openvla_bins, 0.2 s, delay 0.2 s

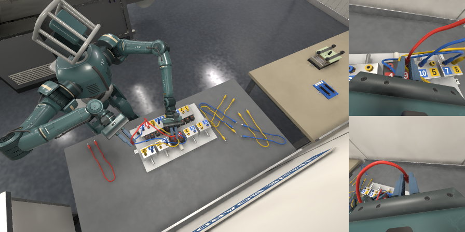R -183 113 768, 69 71 13, -63 68 -38, 11. L 3 125 1048, 16 98 7, -98 16 -11, 11. Base. Camera 1955, 1 -50 -87

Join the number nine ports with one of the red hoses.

128 128 128 128 128 128 1 128 132 135 131 128 128 1 128 128 128
